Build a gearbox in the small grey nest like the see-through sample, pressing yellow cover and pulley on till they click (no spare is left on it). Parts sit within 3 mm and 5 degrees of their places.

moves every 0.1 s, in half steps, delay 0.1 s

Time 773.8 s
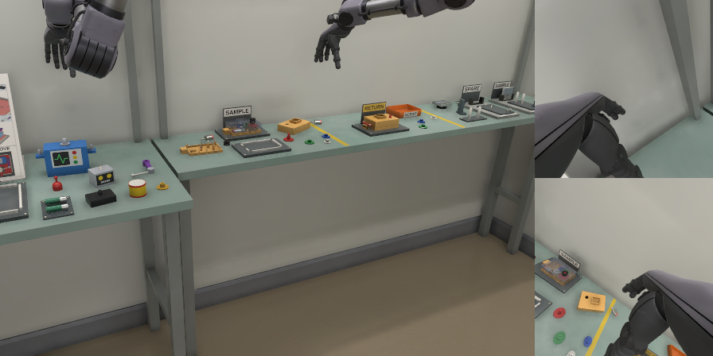C524 R553575656500600500456500590096t515488623i526605624m505606625r484606622l460602603e621510577 L361575601500600500544500410096t515512623i526395624m505394625r484394622l460398603e409545510

hold
R500502500500502500500 L504500494
R502504502500506500500 L510500484
R502510502500514500500 L518500468
R504516502500522500500 L528500456
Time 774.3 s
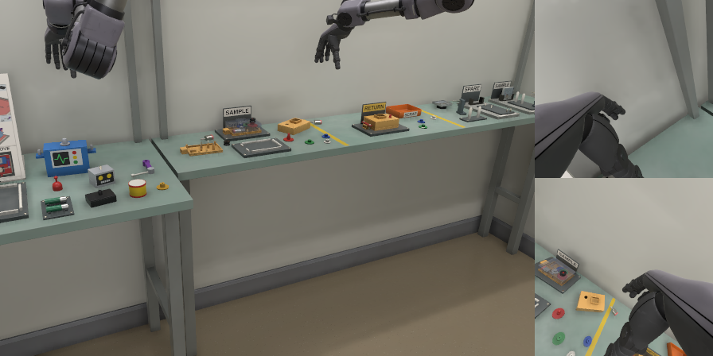C524 R554576656500600500459500591096t515488623i526605624m505606625r484606622l460602603e620512576 L362575599500600500544500410096t515512623i526395624m505394625r484394622l460398603e409545508

R502522502500528500500 L528500454
R504522504500532500500 L522500468
R504524504500534500500 L510500484
R506526504500536498500 L504500494
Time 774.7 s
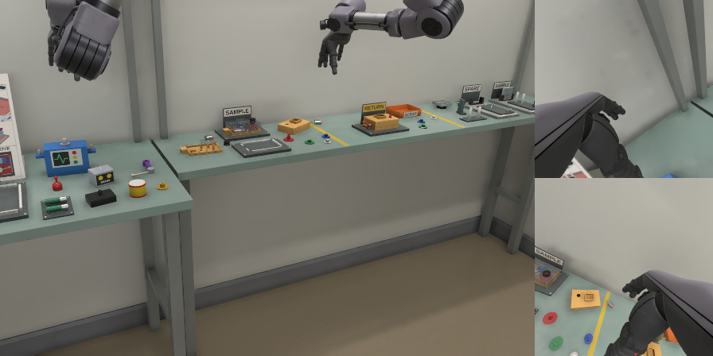C524 R554580657499600500481500598096t515488623i526605624m505606625r484606622l460602603e609527567 L367575591500600500544500410096t515512623i526395624m505394625r484394622l460398603e410543496

R504524504500536498500
R504524504500534500500
R506524504500534500500
R506524504500536498500
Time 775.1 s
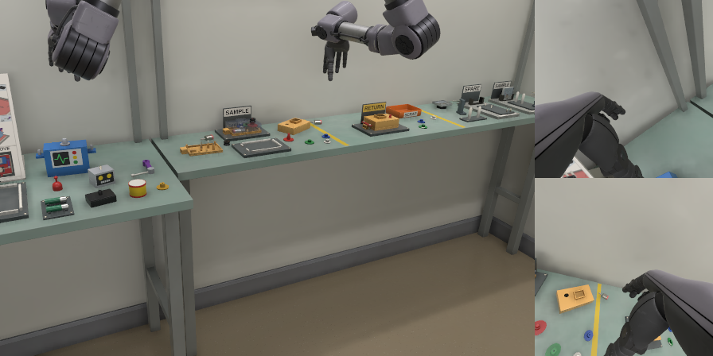C524 R555586658499600500508500600096t515488623i526605624m505606625r484606622l460602603e595539561 L368575590500600500544500410096t515512623i526395624m505394625r484394622l460398603e410543495

R504524504500534498500
R504524506502534500500
R504524504502534500500
R504524504500534498500
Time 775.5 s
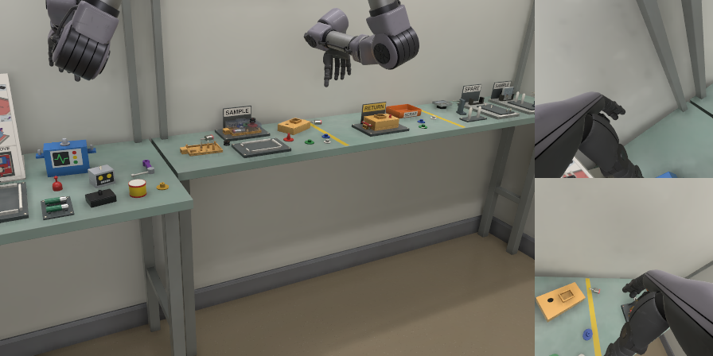C524 R557591659500600500534500594096t515488623i526605624m505606625r484606622l460602603e582546560 L368575590500600500544500410096t515512623i526395624m505394625r484394622l460398603e410543495

R504524504500534498500
R506526506500536500500
R506526504500534500500
R504524504500534500500
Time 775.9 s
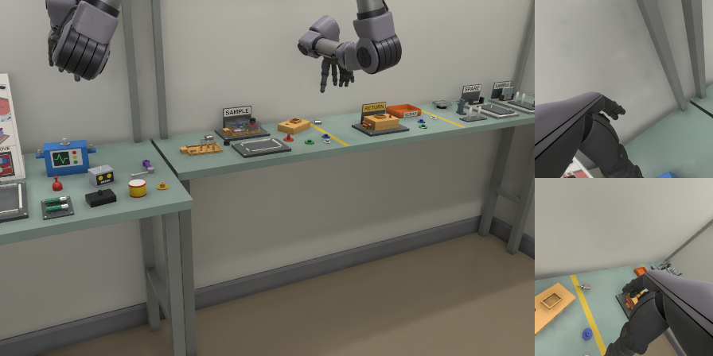C524 R558597660500600500558500581096t515488623i526605624m505606625r484606622l460602603e572550561 L368575590500600500544500410096t515512623i526395624m505394625r484394622l460398603e410543495

R504522504500532500500
R504520504500530500500
R504516504500524498500
R502512502500516500500
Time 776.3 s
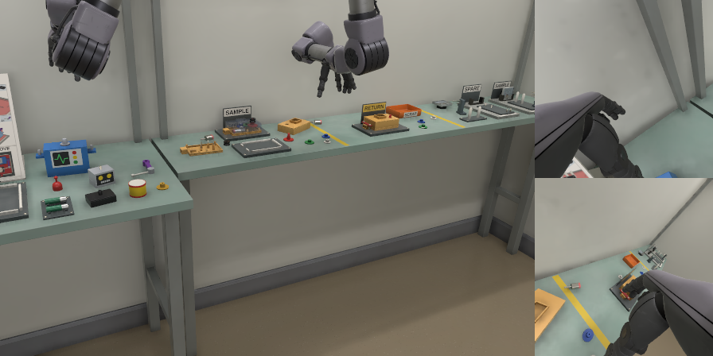C524 R559602661500600500576500566096t515488623i526605624m505606625r484606622l460602603e566552565 L368575590500600500544500410096t515512623i526395624m505394625r484394622l460398603e410543495

R502506500500508500500
R502502500
hold
hold
hold
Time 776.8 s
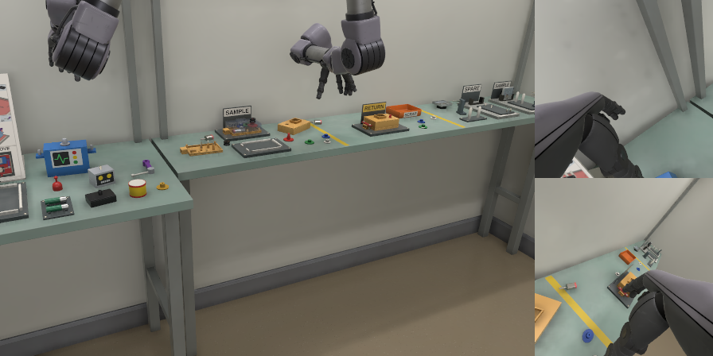C524 R559603661500600500579500561096t515488623i526605624m505606625r484606622l460602603e564553567 L368575590500600500544500410096t515512623i526395624m505394625r484394622l460398603e410543495

B499500502
B498499508
B495498516
B493497524
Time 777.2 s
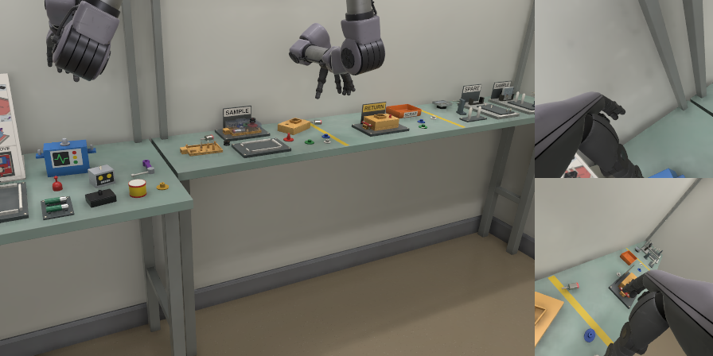C524 R557603661500600500578500563096t515488623i526605624m505606625r484606622l460602603e564552567 L367575588500600500545500411096t515512623i526395624m505394625r484394622l460398603e410543494

B490495532
B488494539
B487494545
B485493552
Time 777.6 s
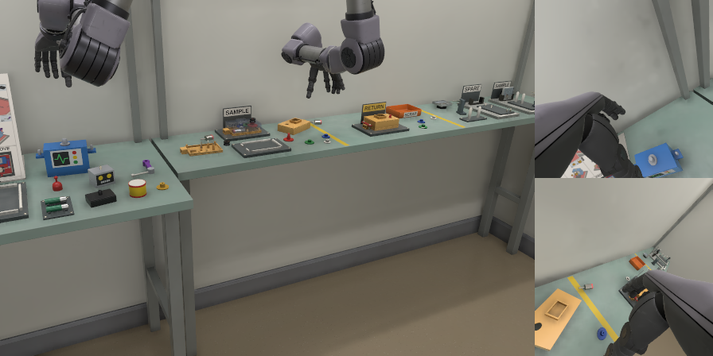C524 R548603663500600500571500570096t515488623i526605624m505606625r484606622l460602603e564553570 L366575571500600500554500416096t515512623i526395624m505394625r484394622l460398603e418543483

B483491559
B481490565
B480490568
B479490571
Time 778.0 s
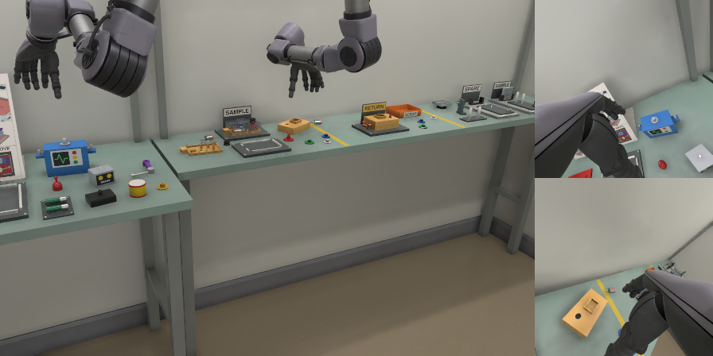C524 R530603665500600500557500582096t515488623i526605624m505606625r484606622l460602603e563553576 L369575540500600500569500427096t515512623i526395624m505394625r484394622l460398603e435542464

B478489576
B477488577
B477488580
B476488582
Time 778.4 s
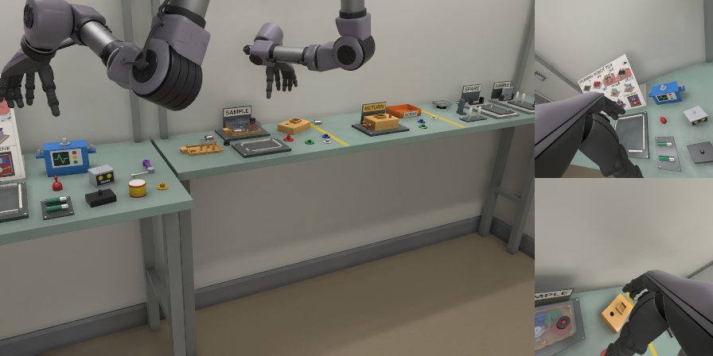C524 R507603662500600500536500593096t515488623i526605624m505606625r484606622l460602603e561553583 L380575503500600500584500446096t515512623i526395624m505394625r484394622l460398603e462542445

B476488580
B476487581
B477487580
B478488579
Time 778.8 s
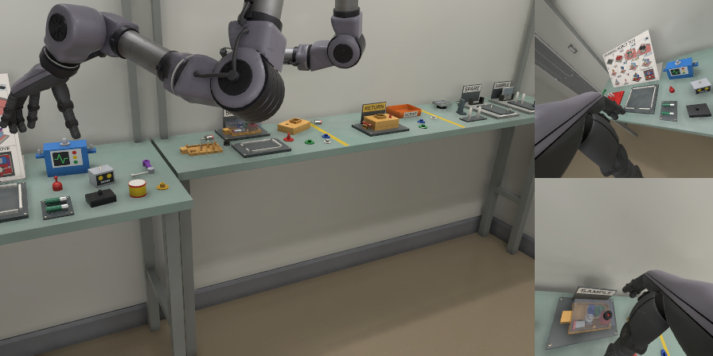C524 R486603653500600500512500599096t515488623i526605624m505606625r484606622l460602603e556553590 L402575467500600500595500468096t515512623i526395624m505394625r484394622l460398603e495542431

B478489576
B479490571
B480490567
B482491562
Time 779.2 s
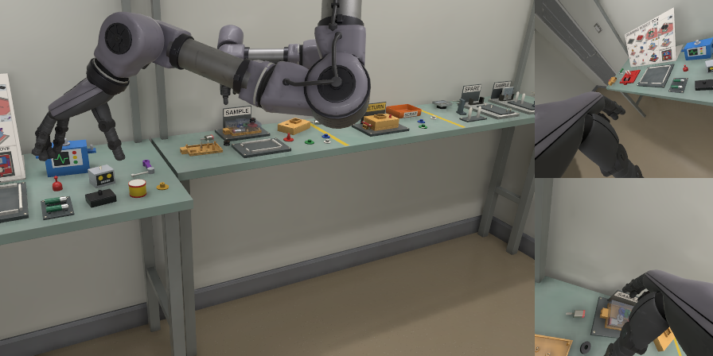C524 R468603640500600500489500599096t515488623i526605624m505606625r484606622l460602603e551553595 L429575440500600500600500491096t515512623i526395624m505394625r484394622l460398603e528542426

R498498501 B483491558
B485492552
B487494544
B489495538
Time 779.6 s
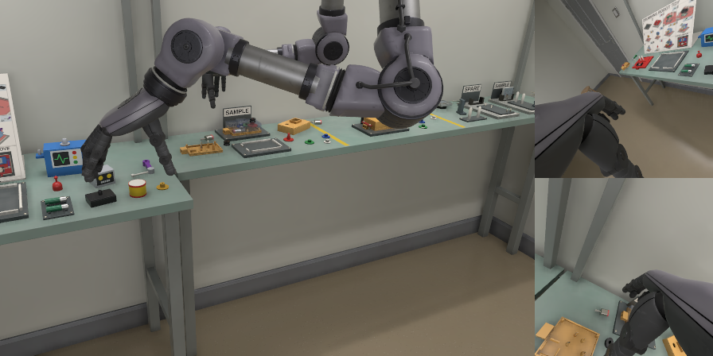C524 R456603629500600500472500596096t515488623i526605624m505606625r484606622l460602603e546553598 L452575425500600500600500508096t515512623i526395624m505394625r484394622l460398603e554542428

B491496531
B493497523
B495498515
B498499507
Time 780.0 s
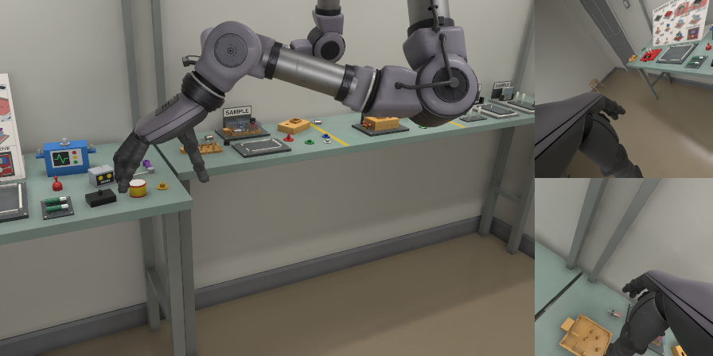C524 R451603622500600500464500593096t515488623i526605624m505606625r484606622l460602603e543553599 L465575418500600500599500516096t515512623i526395624m505394625r484394622l460398603e567542431

hold
hold
hold
hold
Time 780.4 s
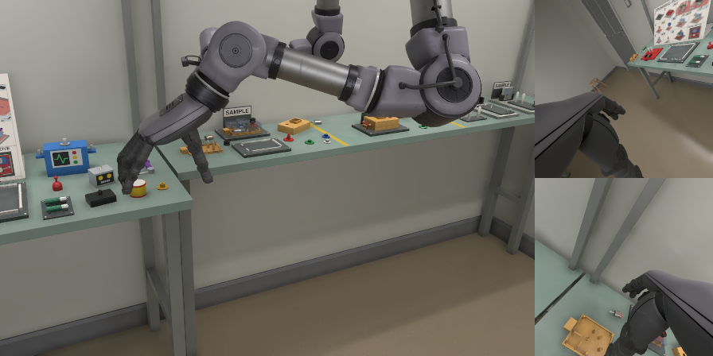C524 R451603621500600500463500593096t515488623i526605624m505606625r484606622l460602603e543552600 L465575418500600500599500517096t515512623i526395624m505394625r484394622l460398603e569543432

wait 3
Rr501487501l501497502
Rr503461494l505476506
Rr505440468l511445493
Rr504449451l512440464
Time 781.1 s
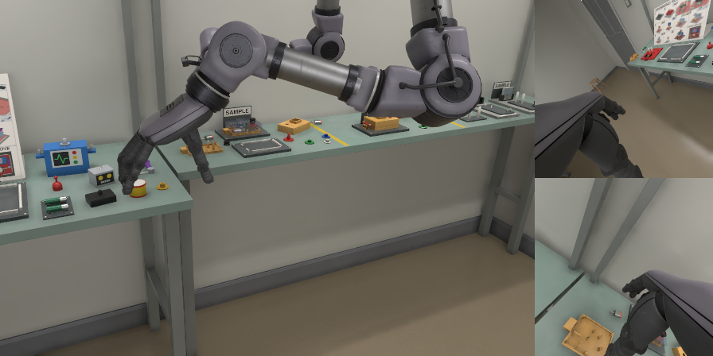C524 R451603621500600500463500593096t515488623i526605624m505606625r485589622l462595607e543552600 L466575418500600500599500517096t515512623i526395624m505394625r484394622l460398603e569543432

Rr501475453l507463452
Rr500495474l501491465
Rl500501488
Rt500501500i500499500m500499500l500501496
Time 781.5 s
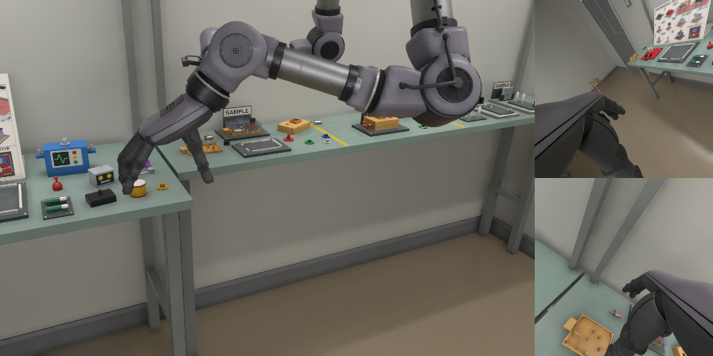C524 R451603621500600500463500593096t515488623i526605624m505606625r489540569l473537564e543552600 L466575418500600500599500517096t515512623i526395624m505394625r484394622l460398603e569543432

R500508500t500504501i500496501m500496500r500500499
R499522498t500504501i500495501m500495500
R498544494t500506501i499494501m500495500
R496568495500498500500m500495500
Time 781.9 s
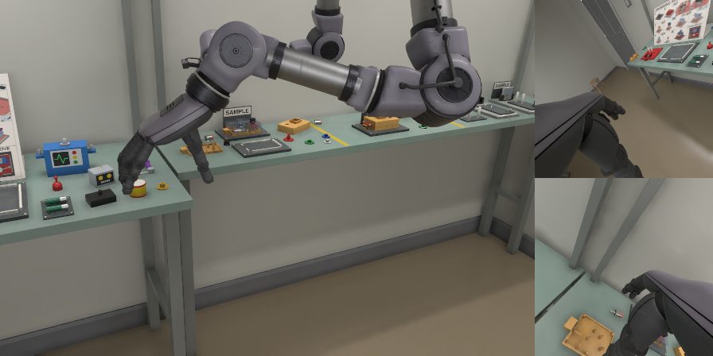C524 R451605621500600500463500593096t515491624i526602625m505603625r489540566l473537560e543553599 L466575418500600500599500517096t515512623i526395624m505394625r484394622l460398603e569543432

R496574495t500509502i500497501r500500499l500500499
R498568492500498500500t500501500i500501500m500499500r500501500l500500499
R498554494t500503500i500499500m500498500r500501500
R499542498t500512501i500494500m500493500r500500498l500500499
